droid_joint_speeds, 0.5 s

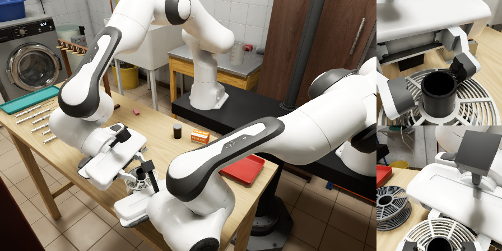R joints -4 46 9 88 64 80 48, 701 -146 105, -21 92 -34, 97 22 0, 40. L joints 12 74 25 52 57 69 62, 705 -123 62, -32 -91 -26, -94 33 0, 32. Camera 1016 263 614, -65 -49 -58, -61 79 0

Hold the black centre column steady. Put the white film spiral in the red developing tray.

[-0.18, 0.21, 0.00, -0.22, -0.01, 0.27, -0.06, 0.50, -0.02, -0.08, 0.01, 0.07, 0.01, -0.01, 0.01, 0.70]
